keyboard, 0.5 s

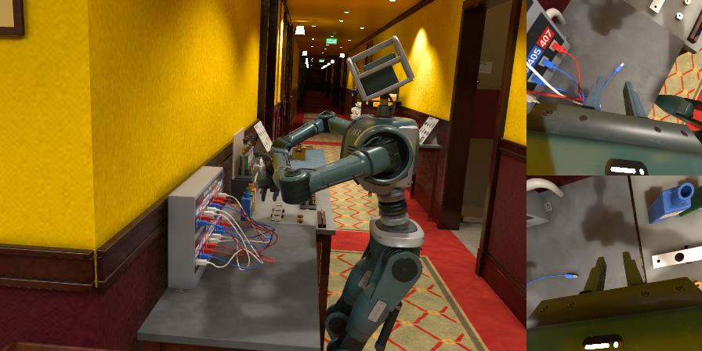R 19 485 2032, -34 94 3, 9 0 100, 30. L 38 447 1769, -12 83 54, 98 0 22, 33. Base. Camera 645, 1 20 98, 100 -4 0

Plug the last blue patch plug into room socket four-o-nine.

L> d9 f98 w46 i1 e6
